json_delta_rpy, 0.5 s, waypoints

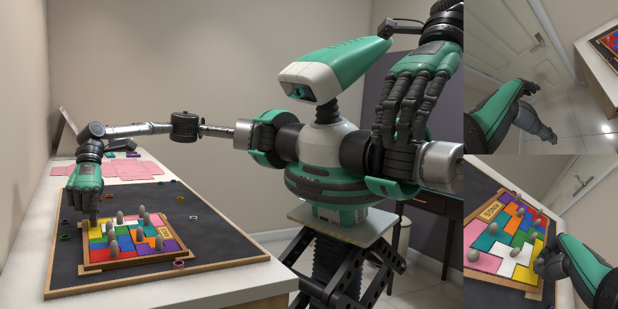R 648 -248 49, 0 3 -100, 42 91 3, 3, tips 15 35 124, 16 60 125, 7 45 63, -10 43 56, -22 41 51. L 402 348 308, 0 0 -100, -100 0 0, 96, tips 15 12 123, 21 -106 124, 4 -106 125, -13 -107 122, -28 -104 102. Base. Camera 902 573 348, -63 -76 -16, -77 63 4

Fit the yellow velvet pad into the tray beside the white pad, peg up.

{"right": {"position": {"x": -0.4, "y": -0.1, "z": 1.1}, "grip": 0.08, "thumb": {"thumb_x": -0.3, "thumb_y": -4.3, "thumb_z": 0.1}, "index": {"index_x": -0.3, "index_y": 3.7, "index_z": 0.2}, "middle": {"middle_x": 0.0, "middle_y": -0.5, "middle_z": 0.2}, "ring": {"ring_x": -0.3, "ring_y": -0.5, "ring_z": 0.1}, "little": {"little_x": 0.7, "little_y": -0.9, "little_z": 0.6}}, "left": {"position": {"x": 0.1, "y": 0.1, "z": -0.1}}, "base": {"forward": -0.1, "left": 0.0, "turn_left": 0.0}}
